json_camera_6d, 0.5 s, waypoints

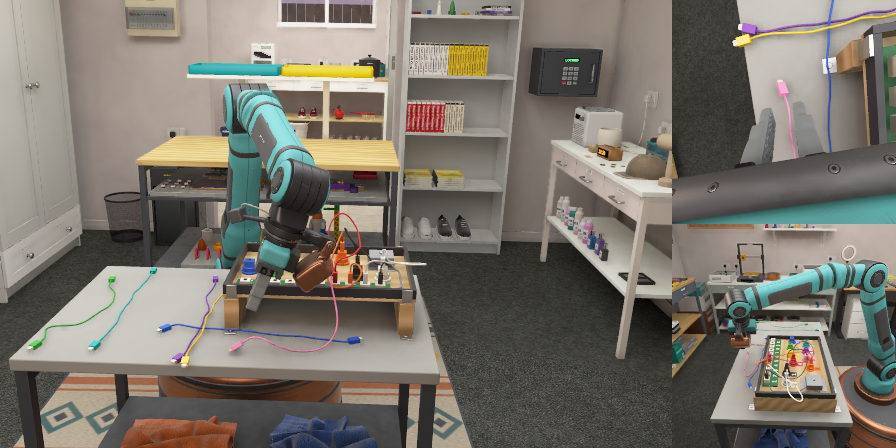R -146 136 1152, -39 89 25, -5 -29 95, 21. Camera 568, 2 -96 -29
{"arm": {"position": [-0.146, 0.136, 1.152], "rotation": [-0.921, -0.356, -0.157, -0.050, -0.293, 0.955], "gripper": 0.021}}

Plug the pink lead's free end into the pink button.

{"arm": {"position": [-0.175, 0.182, 1.166], "rotation": [-0.967, -0.237, -0.097, -0.092, -0.031, 0.995], "gripper": 0.024}}
